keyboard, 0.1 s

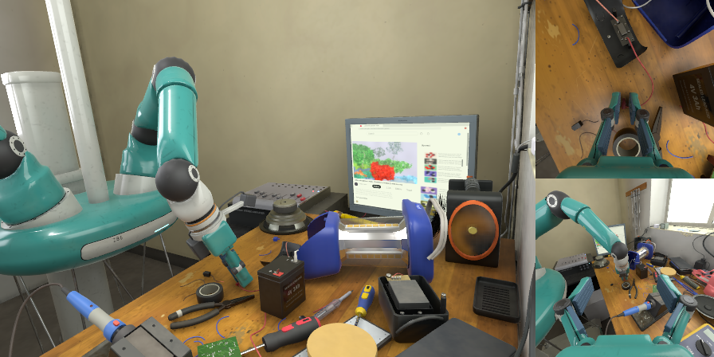R -364 77 416, 86 7 51, 51 6 -86, 96. L -82 332 616, 35 91 21, 52 0 -85, 14. Camera 1101, -2 23 97, 100 9 0

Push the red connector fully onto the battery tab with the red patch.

L> x7
